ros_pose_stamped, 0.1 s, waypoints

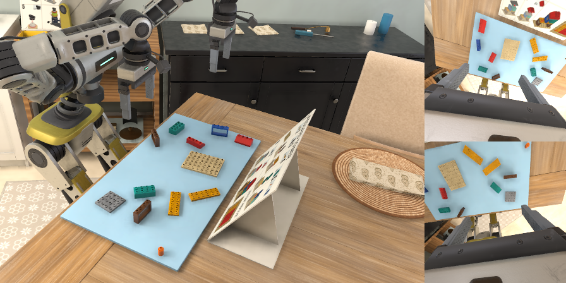R 347 -207 323, 0 0 -100, 0 -100 0, 110. L 464 96 355, 0 0 -100, 0 -100 0, 110. Base. Camera 796 -969 835, -24 78 -58, 93 35 8
right_pose: {position: {x: 0.3466, y: -0.2069, z: 0.3227}, orientation: {x: -1.000, y: 0.000, z: 0.000, w: 0.000}}
right_gripper: {position: 0.1100}
left_pose: {position: {x: 0.4638, y: 0.0963, z: 0.3551}, orientation: {x: 1.000, y: 0.000, z: 0.000, w: 0.000}}
left_gripper: {position: 0.1100}
base: {forward: 0.0000, left: 0.0000, turn_left: 0.000}

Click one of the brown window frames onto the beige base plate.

right_pose: {position: {x: 0.3483, y: -0.2101, z: 0.3147}, orientation: {x: -1.000, y: 0.000, z: 0.000, w: 0.000}}
right_gripper: {position: 0.0790}
left_pose: {position: {x: 0.4644, y: 0.1033, z: 0.3470}, orientation: {x: 1.000, y: 0.000, z: 0.000, w: 0.000}}
